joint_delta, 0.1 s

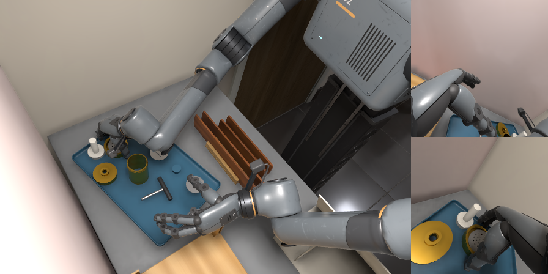R joints 35 11 -35 55 -8 -87 104, 644 -215 27, 0 -1 -100, 36 -93 1, 87, tips 17 -5 123, 28 99 125, 6 99 125, -13 40 67. L joints 90 55 -139 106 -39 -56 -127, 586 86 198, 47 -80 -37, -86 -51 1, 96, tips 17 13 122, 29 -106 123, 6 -107 125, -13 -40 67. Torso joints 748. Base. Camera 723 312 832, -35 -45 -82, -87 47 12

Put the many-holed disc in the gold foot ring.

R498501501506499497499492t500506500i500495500m500495500r500500500 Lt500500500r500500500 B500500500
